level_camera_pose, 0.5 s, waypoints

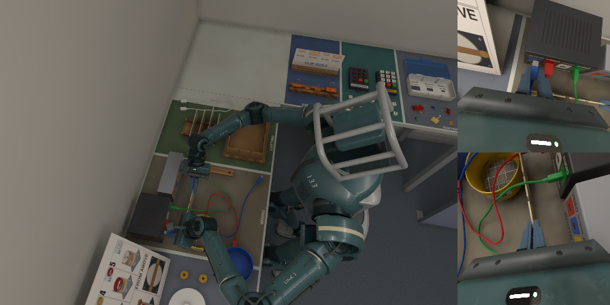R -96 1168 498, -10 81 -57, -98 0 19, 2. L -162 1142 315, -61 78 11, 18 0 98, 14. Base. Camera 1221, 3 87 50, 100 -4 0
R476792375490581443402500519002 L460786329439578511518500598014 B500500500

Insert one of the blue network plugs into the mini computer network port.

R476792375490581443402500519000 L459790329439578511518500598000
